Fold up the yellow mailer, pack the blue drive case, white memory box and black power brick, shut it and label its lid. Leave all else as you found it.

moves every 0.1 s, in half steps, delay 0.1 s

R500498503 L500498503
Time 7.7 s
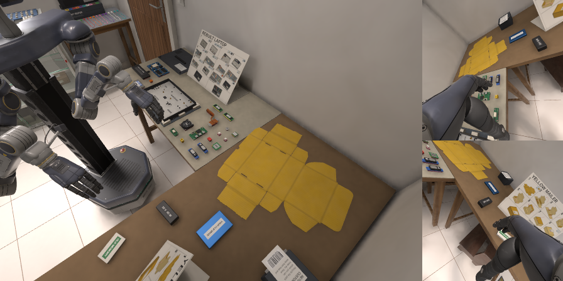C551 R387665336500600500592500461096t515488623i521606624m504606625r487607622l472604602e306665334 L429655410500600500408500539096t515512623i521394624m504394625r487393622l472396602e352658426

R500494503 L500494503
R498480501e500482500 L497482503e500482500
R497464503e498466501 L497466503e498466501
R497452503e502456499 L498452504e502454499
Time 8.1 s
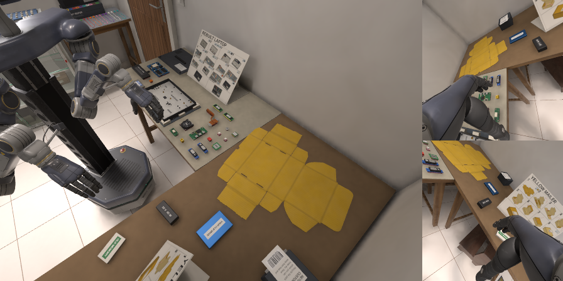C551 R387662336500600500592500461096t515488623i521606624m504606625r487607622l472604602e306663334 L429652410500600500408500539096t515512623i521394624m504394625r487393622l472396602e352656426

R498450504e505454496 L498448504e505454496
R500454503e503456497 L500454503e504456499
R500458503e500458500 L501458502e501460502
R500456503e500458500 L498458501e500458500
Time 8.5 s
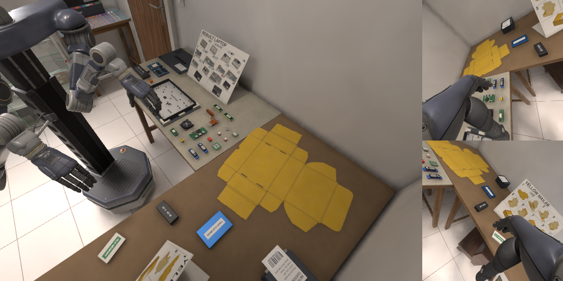C551 R387651336500600500592500461096t515488623i521606624m504606625r487607622l472604602e306653334 L429642410500600500408500539096t515512623i521394624m504394625r487393622l472396602e352646425

R498462501e498462504 L497464503e497462503
R498476501e495474507 L498478504e495474504
hold
hold
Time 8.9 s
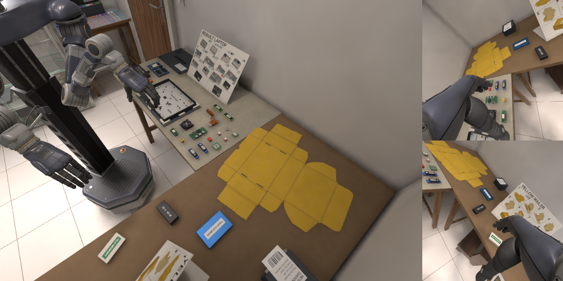C551 R387645336500600500592500461096t515488623i521606624m504606625r487607622l472604602e305645335 L429636410500600500408500539096t515512623i521394624m504394625r487393622l472396602e351638426

hold
hold
R498498504
hold
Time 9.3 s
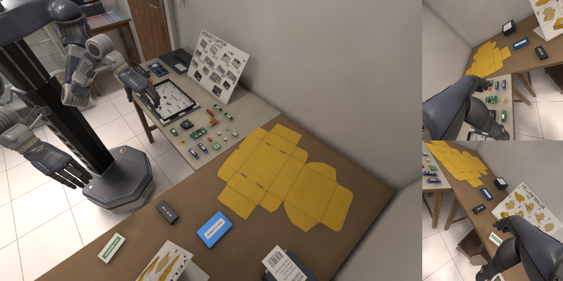C551 R387645336500600500592500461096t515488623i521606624m504606625r487607622l472604602e306645334 L429636410500600500408500539096t515512623i521394624m504394625r487393622l472396602e352638426

L501494502499500498500
L508488501496502495500e514500501
L517482498496504493500e525504504
L524474497495506491500e532502506
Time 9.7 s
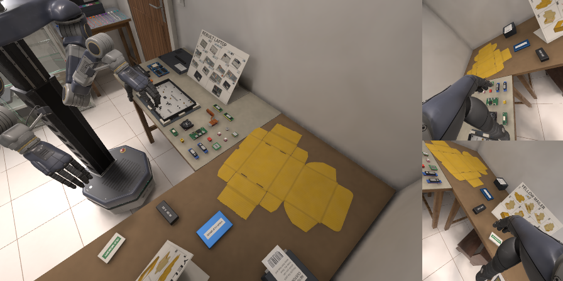C551 R387645336500600500592500461096t515488623i521606624m504606625r487607622l472604602e306645334 L431633409503600498409503541096t515512623i521394624m504394625r487393622l472396602e354638426

L530468498494508487500e539502508
L534462499494510484500e545504511
L538458498493512483500e554504516
L541454498493514480500e560504522
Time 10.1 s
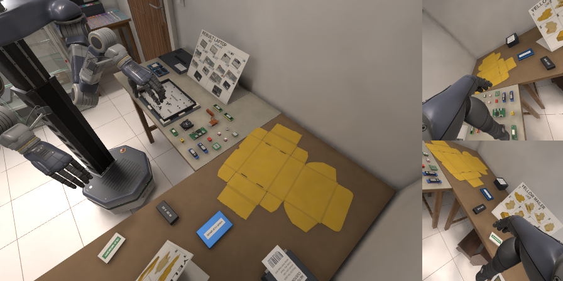C551 R387645336500600500592500461096t515488623i521606624m504606625r487607622l472604602e306645334 L438627408512599494412513546096t515512623i521394624m504394625r487393622l472396602e361639428

L541452501494516478500e565506528
L541452504497516479500e569506533
L539458505500518479500e571506541
L537462505503522479500e571506550
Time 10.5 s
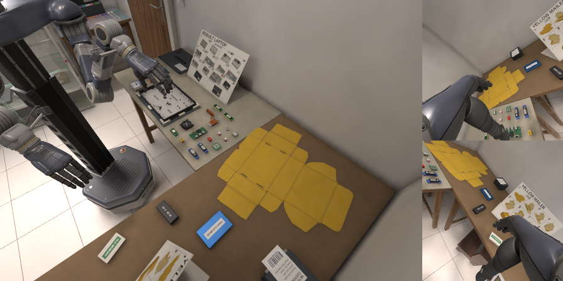C551 R387645336500600500592500461096t515488623i521606624m504606625r487607622l472604602e306645334 L449615407529595489424529557096t515512623i521394624m504394625r487393622l472396602e379640436

L534470508506522479500e570508558
L530482513508522482500e568508565
L527492516509524486500e563508572
L524504519511524488500e557506580
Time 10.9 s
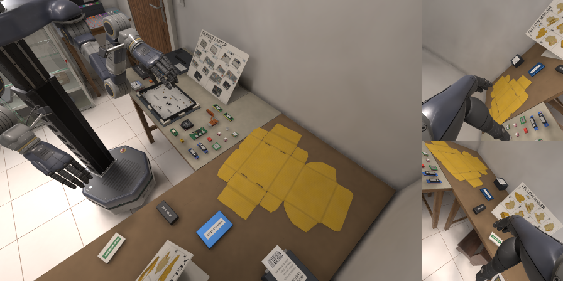C551 R387645336500600500592500461096t515488623i521606624m504606625r487607622l472604602e305645334 L456611409539592489437534570096t515512623i521394624m504394625r487393622l472396602e391641446

L520518523515524492500e551506585
L517532528516524497500e544504589
L513544533515524502500e535504592
L510554539515522508500e528504592
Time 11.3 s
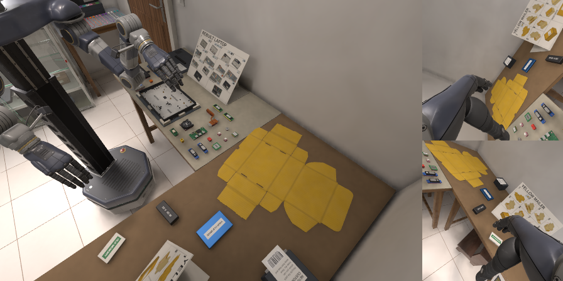C551 R387645336500600500592500461096t515488623i521606624m504606625r487607622l472604602e305645335 L461616414541591493453528584096t515512623i521394624m504394625r487393622l472396602e402642465

L504558544513520512500e521502591
L500562548512518514500e511502589
L494566551510516518500e504502587
L490566552509514519500e499500581
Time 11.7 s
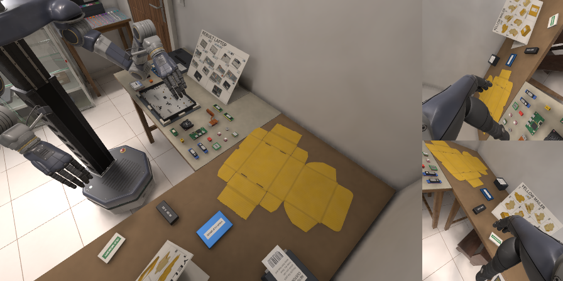C551 R387645336500600500592500461096t515488623i521606624m504606625r487607622l472604602e305645335 L461632425530595498465513593096t515512623i521394624m504394625r487393622l472396602e407643490

L488562553507512520500e495500573
L484558551504508523500e492500566
L481552548503506521500e488498559
L480546544502506520500e485498553
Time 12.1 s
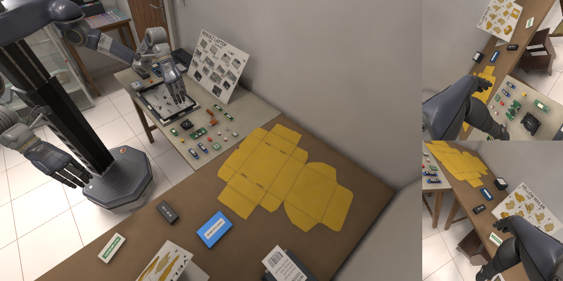C551 R387645336500600500592500461096t515488623i521606624m504606625r487607622l472604602e306645334 L458644435516599500470504595096t515512623i521394624m504394625r487393622l472396602e405644502

L482540540500504518500e486498544
L484532533500502516500e488500535
L486524526499502511500e490498528
L487518519499502508500e492498521
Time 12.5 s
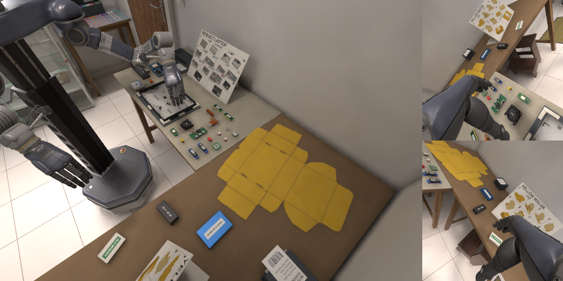C551 R387645336500600500592500461096t515488623i521606624m504606625r487607622l472604602e305645335 L454653444503600500473501596096t515512623i521394624m504394625r487393622l472396602e401644514

L492510512500502506500e496498511
L495504507500500503500e500498506
hold
hold
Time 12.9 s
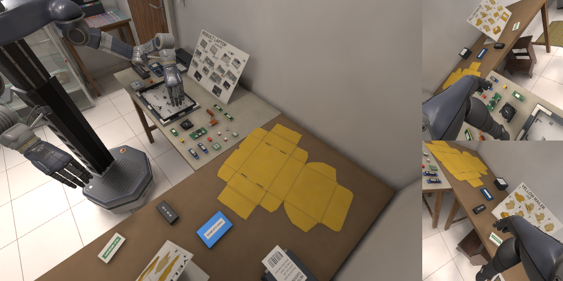C551 R387645336500600500592500461096t515488623i521606624m504606625r487607622l472604602e305645335 L452655445500600500473500596096t515512623i521394624m504394625r487393622l472396602e400643516

hold
hold
hold
L496496501
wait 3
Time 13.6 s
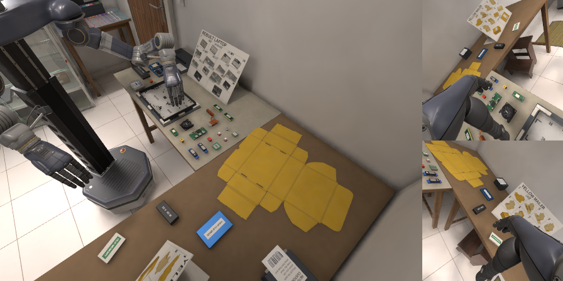C551 R387645336500600500592500461096t515488623i521606624m504606625r487607622l472604602e305645335 L452655445500600500473500596096t515512623i521394624m504394625r487393622l472396602e400643516

R504506544500494500500 Lt500496501i500505501m500505500r500505500l500503502
R512516586500488500500
R515518602500486500500 Li500506501m500505500r500505500l500503502
R515518602500484500500e533510511 L500500503t500493500i500506500m500505500r500505500l500504502
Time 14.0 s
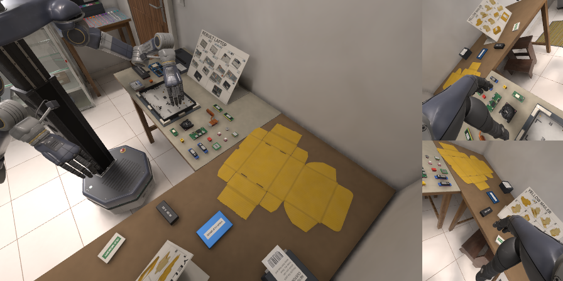C551 R389648351500600500594500467096t515488623i521606624m504606625r487607622l472604602e310648337 L452655445500600500473500596094t515508624i521400625m504399625r488398622l472399604e400643516

R515520602500484500500e538506509 Lt500494500m500505500r500505500
R513520600500486500500e543506513 Lt500495500i500504500m500505500r500505500l500503501
R513518600500486500500e549506516 Lt500495500i500505500m500505500r500505500
R515518599500486500500e553506518 Lt500494500i500505500m500505500r500505500
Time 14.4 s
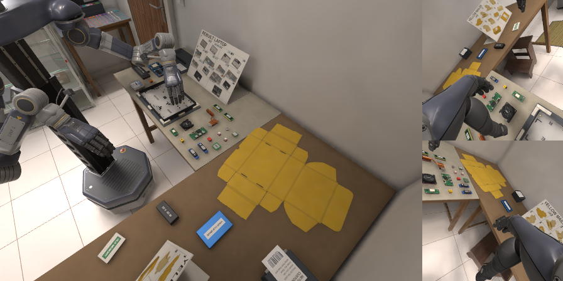C551 R392652370500600500597500477096t515488623i521606624m504606625r487607622l472604602e317649339 L452655445500600500473500596082t515502624i521405625m504404625r488404622l472403606e400643516

R515518599502486499500e554504522 Lt500494500i500504500m500505500r500505500l501506503
R513518600502486499500e555502523 Lt500494500i500505500m500505500r500505500l501514504
R512518599500486500500 Lt500494500i500505500m500505500r500505500
R514518597500486500500 Lt500495500i500505500m500505500r500505500
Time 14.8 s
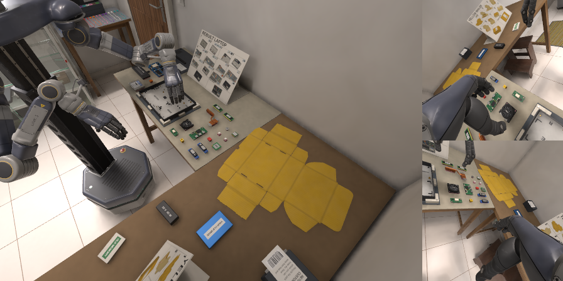C551 R396657395500600500599500489096t515488623i521606624m504606625r487607622l472604602e333649345 L452655445500600500473500596066t515494624i521413625m504411625r488411622l473415610e400643516

R514520597502486499500 Lt500495500i500505500m500505500r500505500l500504500
R512520599502484499500e556496539 Lt500495500i500505500m500505500r500505500l500503500
R512518599500484500500e558490542 Lt500495500i500505500m500505500r500505500l500503500
R514516592500486500500e552492544 Lt500496500i500505500m500505500r500505500l500503500
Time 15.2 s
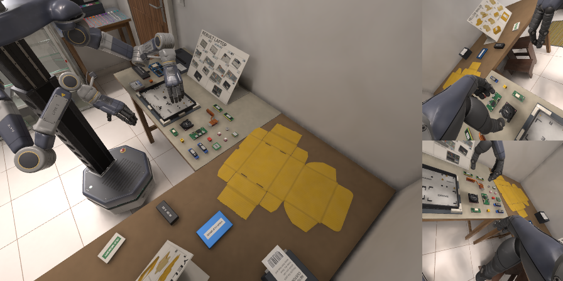C551 R399661414500600500600500499096t515488623i521606624m504606625r487607622l472604602e342649352 L452655445500600500473500596056t515488624i521418625m504417625r488416622l473419610e401644516

R506510556502492499500e529496527 Lt500496500i500505500m500505500r500505500l500503500
R500502516e507500508 Lt500496500i500505500m500505500r500505500l500503500
Lt500496500i500505500m500505500r500505500l500503500
R497498497 Lt500496500i500505500m500505500r500505500l500503500
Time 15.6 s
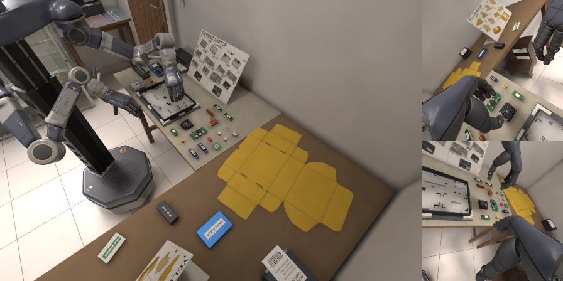C551 R401663425500600500600500504096t515488623i521606624m504606625r487607622l472604602e350648358 L453655446500600500473500596045t515484624i521424625m504423625r488423622l473423610e401644516

Lt500496500i500505500m500505500r500505500l500503500
Lt500496500i500505500m500505500r500505500l500503500
R497498500 Lt500496500i500505500m500505500r500505500l500504500
R496498498 Lt500496500i500505500m500505500r500505500
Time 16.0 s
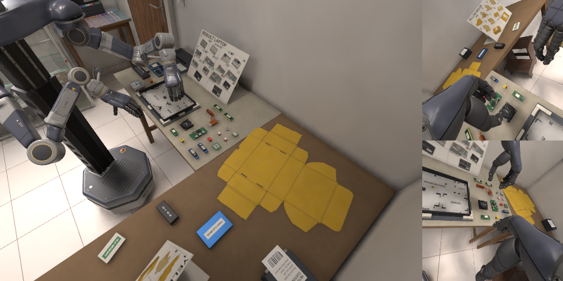C551 R401663424500600500600500504096t515488623i521606624m504606625r487607622l472604602e350648358 L452655445500600500473500596034t515479624i521431625m504429625r488429622l473427610e401644516

Lt500496500i500505500m500505500r500505500l500504500
Lt500496500i500505500m500505500r500505500l500505500
Lt500496500i500505500m500505500r500505500l500505500
Lt499496500i500506500m500505500r500505500l500506500
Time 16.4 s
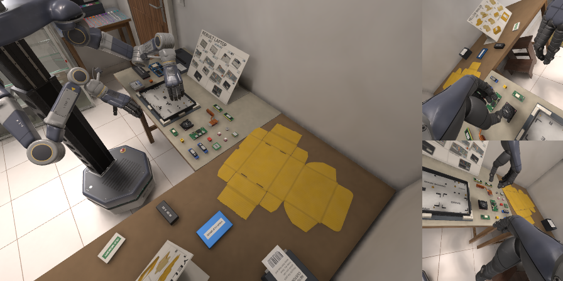C551 R401662424500600500600500504096t515488623i521606624m504606625r487607622l472604602e350648358 L452655445500600500473500596023t516474624i521437626m504435625r488435622l473432610e400644516

Lt499496500i500506500m500505500r500505500l500506500
Lt500495500i500506500m500505500r500505500l500506500
Lt500495500i500506500m500505500r500505500l500506500
Lt500495500i500506500m500505500r500505500l500506500
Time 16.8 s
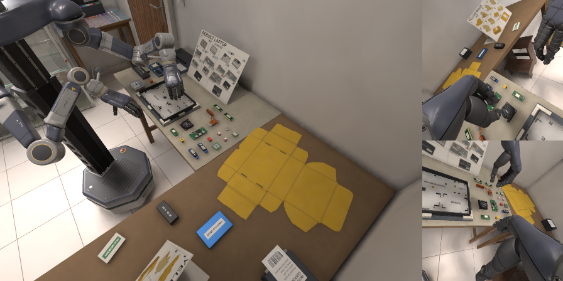C551 R401662424500600500600500504096t515488623i521606624m504606625r487607622l472604602e350648358 L452655445500600500473500596012t515469624i521444626m504441625r488441622l472439610e400644516

Lt500495500i500505500m500505500r500505500l500506500
Lt500495500m500505500r500505500l500505499
Lt500495500m500504500r500504500
Lt500495500 B503500500
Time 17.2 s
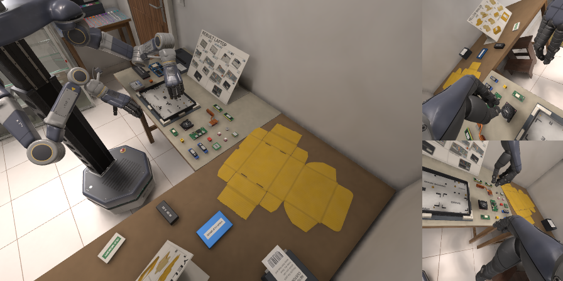C551 R401662424500600500600500504096t515488623i521606624m504606625r487607622l472604602e350648358 L452655445500600500473500596000t515463624i521449626m504448626r488447622l472447609e400644516

Lt500495500 B508501499
Lt500497499i500501499m500501499 B515503498
Lt501489496i500506497m500503498 B522504496
Lt501493497i500504498m500502499 B529505496
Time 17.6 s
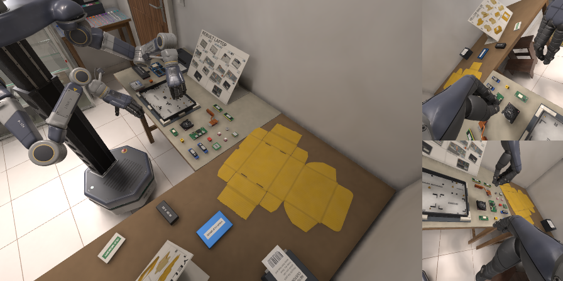C551 R405662423500600500600500504096t515488623i521606624m504606625r487607622l472604602e353648357 L456655444500600500474500597000t515461625i521450625m504450625r488449622l472447609e404644515

Lt501495498i500501499m500501500 B534506495
B539506494
Lt501496499i500500499 B544507493
B548508493
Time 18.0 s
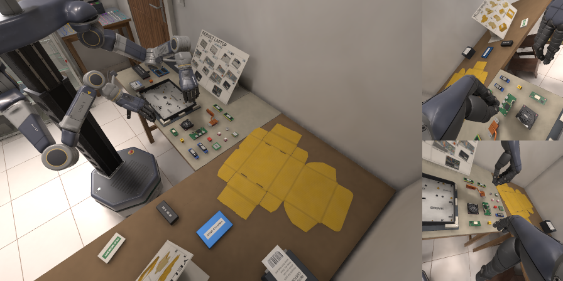C551 R421662417500600500600500502096t515488623i521606624m504606625r487607622l472604602e366648353 L473655437500600500476500597000t514461624i521452625m504451625r488449622l472447609e420643510

Li500499500 B551508493
B554508493
B556509492
B557509491
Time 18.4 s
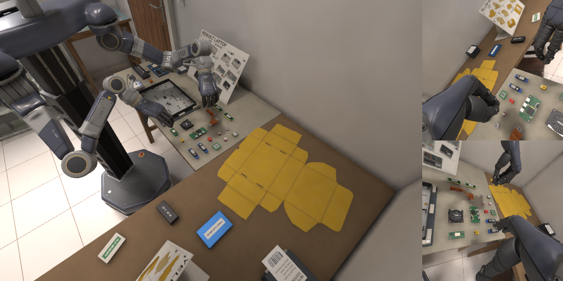C551 R443662409500600500600500500096t515488623i521606624m504606625r487607622l472604602e386648346 L495655428500600500478500597000t514461624i521452625m504451625r488449622l472447609e443644502

B557509491
B556509492
B555509492
B552509493
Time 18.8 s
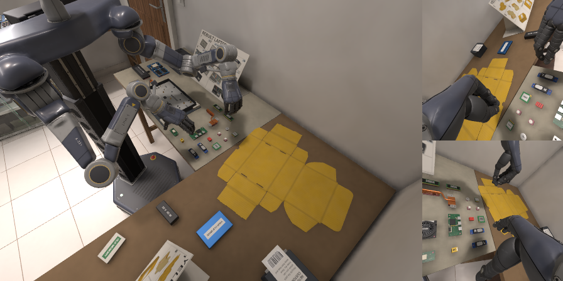C551 R467663399500600500600500497096t515488623i521606624m504606625r487607622l472604602e408648338 L519655416500600500480500598000t514461624i521452625m504451625r488449622l472447609e469644492

B549508493
Lt500496498 B546508493
Li501499500 B541507494
B536506495
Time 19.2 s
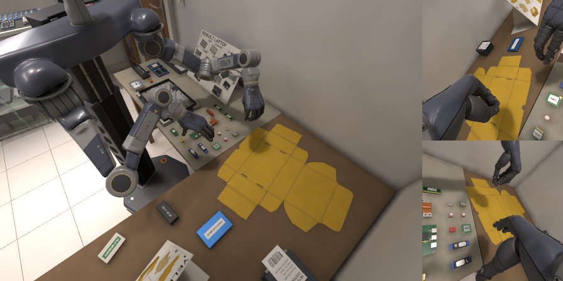C551 R487663390500600500600500495096t515488623i521606624m504606625r487607622l472604602e427648330 L540655406500600500482500598000t514461624i521452625m504451625r488449622l472447609e492644483

Li501498500 B531505496
Li500498500 B525504496
B518503497
B511502498
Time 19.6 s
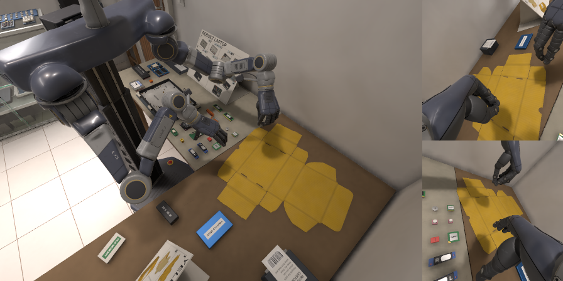C551 R499663385500600500600500494096t515488623i521606624m504606625r487607622l472604602e439648325 L552655400500600500484500599000t514461624i521452625m504451625r488449622l472447609e506644477

hold
hold
hold
hold
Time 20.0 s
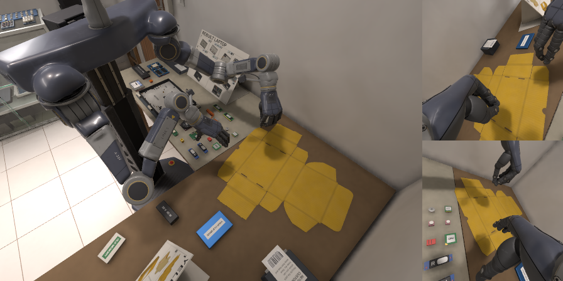C551 R500662384500600500600500493096t515488623i521606624m504606625r487607622l472604602e442648324 L553655400500600500484500599000t514461624i521452625m504451625r488449622l472447609e509644475

hold
hold
Rt514509502i501506498m500502500
R496498502t545536498i502518491m500514497r499507498l499501499
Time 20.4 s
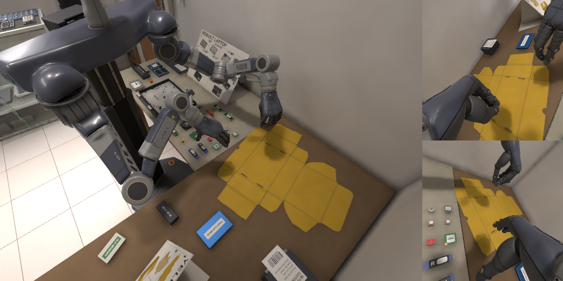C551 R500663384500600500600500493096t515488623i521606624m504606625r487607622l472604602e442648324 L553655399500600500484500599000t514461624i521452625m504451625r488449622l472447609e509644475

Rt559566481i504527484m500523494r498516493l497504498
Rt542586461i505530477m500535485r496530482l493511492
Rt502582453i503520483m500529484r496525485l489519483
Rt480554468i502511489m501518487r497520485l492513488
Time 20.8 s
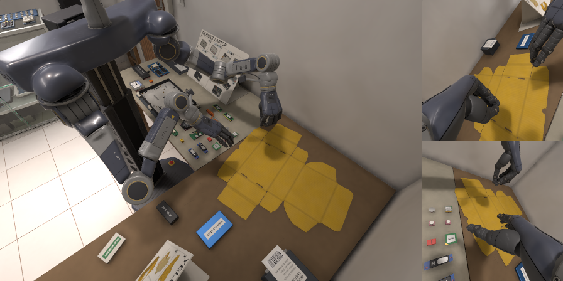C551 R500662384500600500600500493057t581564597i526635606m504638615r485630610l467611598e442648324 L553655399500600500484500599000t514461624i521452625m504451625r488449622l472447609e509644475

Rt481524487i501504495m501509492r499508492
Rt490505500i501500500m500498502r500503497l499500500
Rt494494509i502490509m500460520r501480513l499495504
Rt489487515i502479515m500407507r504426517l505460516
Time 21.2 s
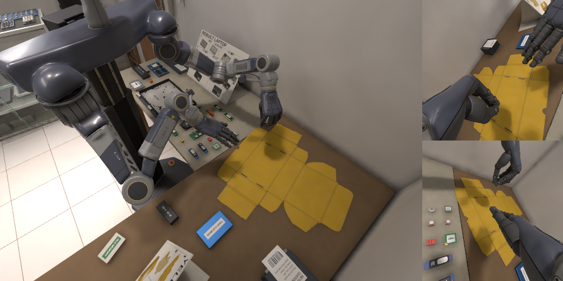C551 R500662384500600500600500493023t559599579i527636605m504639615r483639604l461618591e442648324 L553655399500600500484500599000t514461624i521452625m504451625r488449622l472447609e509644475

Rt480482515i502481513m501399461r507398480l514425497
Rt475485510i501482509m501435442r506422445l516428463
Rt479493503i500489504r503467447l505459451
Rt487494500i500492502l504492468
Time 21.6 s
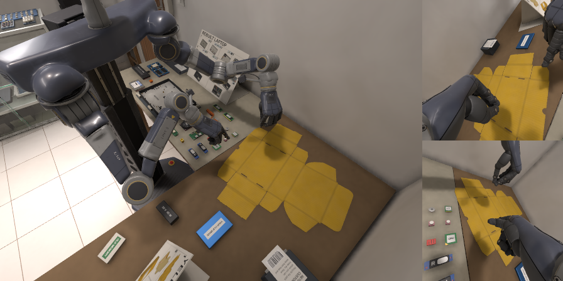C551 R500662384500600500600500493000t544585595i528612622m505540575r490537575l473537576e442648324 L553655399500600500484500599000t514461624i521452625m504451625r488449622l472447609e509644475

Rt491495499i501500499m500500493r500500493l503502489
R497500500t496493495i501503498m500501495r500501495l502501496 L497502497
R502516507499498499500t498492496 L507522474500502500500
R508534512497494497500i501504497 L519548450500504500500
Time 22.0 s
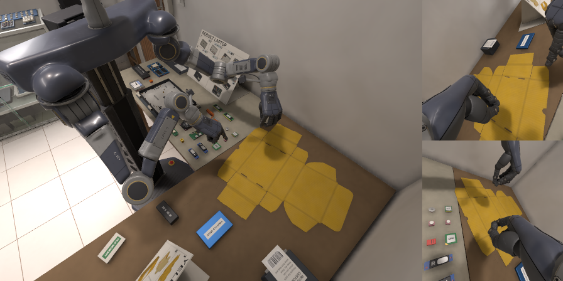C551 R500663384500600500600500493000t534580595i527606624m505540565r490537560l478537555e442648324 L554656399500600500484500599000t514461624i521452625m504451625r488449622l472447609e509644475

R511542515497494497500t499498499i501504497 L526562437500504500500
R511542515498494496500t499500499i501504497 L525564434500504500500
R509542517498494496500i501504497 L523562434499504499500
R509542517497494497500i501504497 L523562437500504497500
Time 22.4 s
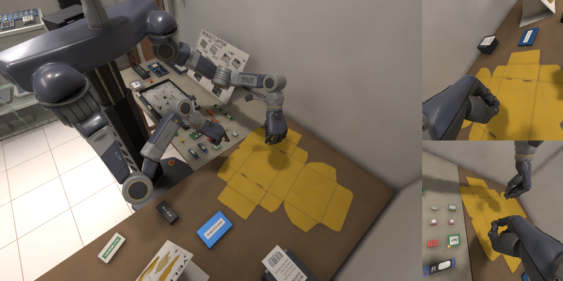C551 R503672388502600498600498498000t533578594i528606624m505540564r490537559l478537555e439651325 L559669385499600500488500599000t514461624i521452625m504451625r488449622l472447609e511644466

R508542518497492497500i501504497e494506503 L523564440500504497500
R508542518498494496500i501504497e494504503 L523566442499504499500t501497499
R511540515498494496500i501504497 L516562455
R511542515498494496500i500504497 L509558473
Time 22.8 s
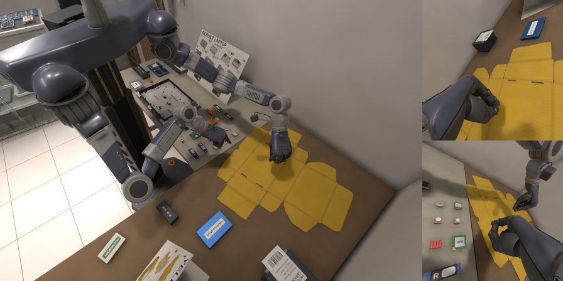C551 R506683392505600496600495504000t533578594i528606624m505540564r490537559l478537555e438653327 L565686371499600500491500600000t514461624i521452625m504451625r488449622l472447609e513643453

R508540515498494496500i500504497 L502558489
R505536513497494497500i500504497 L499556499
R503534508i501503497 L499544501
R502530504 L499532501
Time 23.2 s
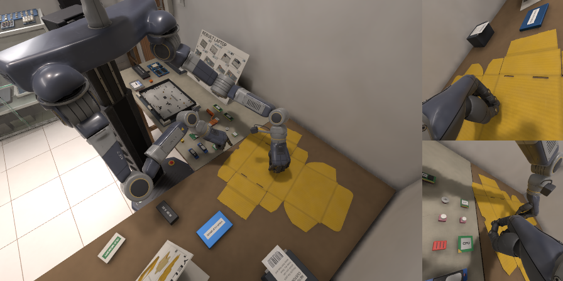C551 R508691394507600494600494508000t533578594i528607624m505540564r490537559l478537555e437655328 L566697369499600500490500600000t514461624i521452625m504451625r488449622l472447609e512645450

R499528501 L497524500
R497528500i500502499e493504499 L497522500
R500520500 L496526502t501486495i500503498m500502499
Lt502476490i499509495m500505497
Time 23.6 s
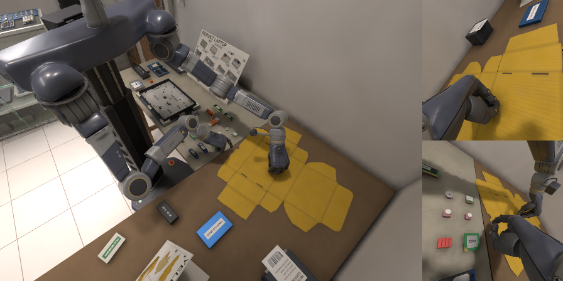C551 R507697395507600494599494508000t533578594i529610621m505540564r490537559l478537555e435656329 L566699369500600499490501600000t514461623i521452625m504451625r488449622l472447609e511645449

L497526500501502501500t504470486i499512493m500507496
hold
R500500497 Li500513493
hold
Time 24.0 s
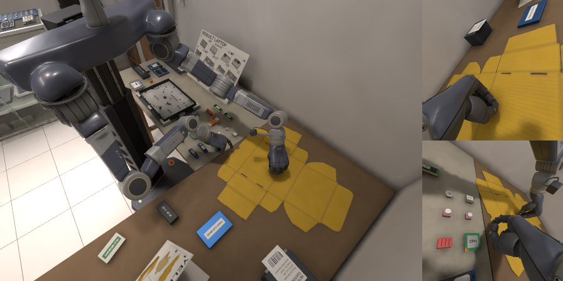C551 R508697395507600494599494508000t533578594i529610621m505540564r490537559l478537555e435656329 L566700369500600500491500600000t512459623i517452624m503453624r488449622l472447609e511645448

R500512500 L499528501
R500526500 L499530501t507472487
R500528500 L497534500t507471487i501513494
R501522499 L496536502
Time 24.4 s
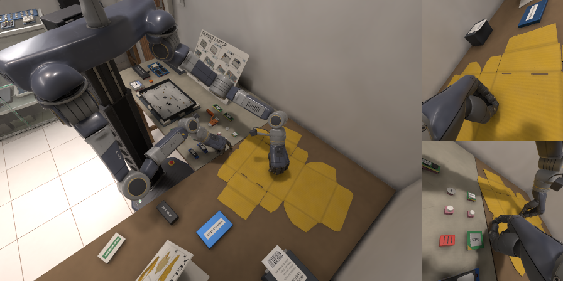C551 R507701395507600494599494508000t533578594i529610621m505540564r490537559l478537555e434657330 L566700369500600499491501600000t512458623i518453624m503452624r488449622l472447609e511645448

R504514496 L496538502
R505504494 Lt506474487
R511504491
R515502487
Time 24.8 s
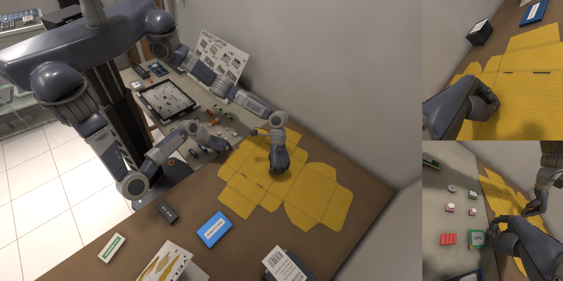C551 R508703395508600495599493508000t533578594i529610621m505540564r490537559l478537555e433658330 L567700369501600499491502600000t513456622i522453624m503452624r488449622l472447609e511645448

R521502484 L489538503
R523504481
R520504481 L487538505
R519506479 L486538506e495508506
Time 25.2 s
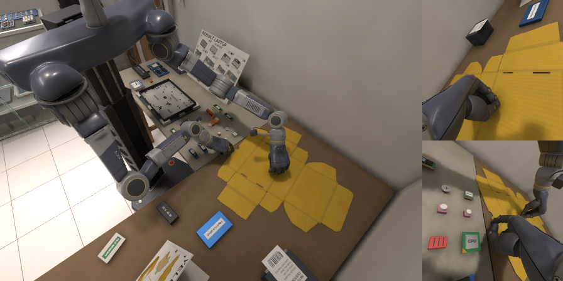C551 R511702393508600495599492509000t533578594i532604623m505540564r490537559l478537555e434657329 L567700369502600498491502600000t513455622i522453624m503452624r488449622l472447609e511645448

R516502482i495506498
R513498482e513492495 Lm502506497
R512494484i493510498e513492495
R511490485i492510497e510494498
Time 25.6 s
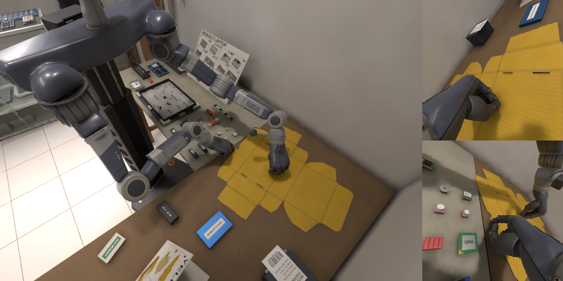C551 R512702392507600496599493511000t533578594i534601623m505540564r490537559l478537555e434656328 L567700369502600498491502600000t513455622i522453624m504451624r488449622l472447609e511645449

R511486485i491511497e507494498
R511484485i490511497e507494498
R512484484i490513496
R512484484i490514495
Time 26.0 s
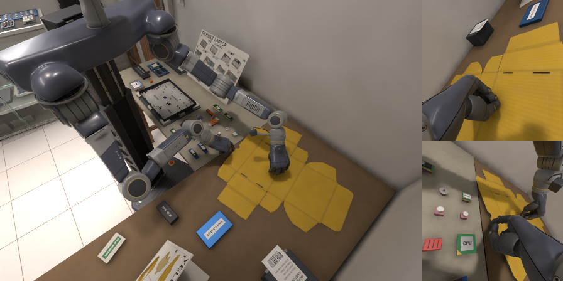C551 R512699393506600495599494511000t533578594i532602624m505540564r490537559l478537555e436655328 L567700369502600498491502600000t513454622i522453624m505451624r488449622l472447609e511645449

R513482482i492514495
R515482481i491515494
R517478478i490516494
R519476477i490518493
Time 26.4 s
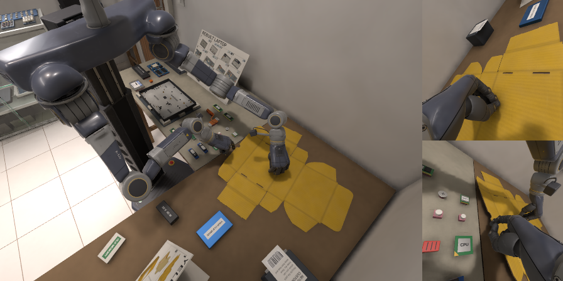C551 R512696392506600495599495511000t533578594i532603623m505540564r490537559l478537555e437654327 L567700369502600498491503600000t513454622i522454624m505451624r488449622l472447609e511645449

R522474476i489518492
R522476476i489519492
R509482487i488520491
R494490497
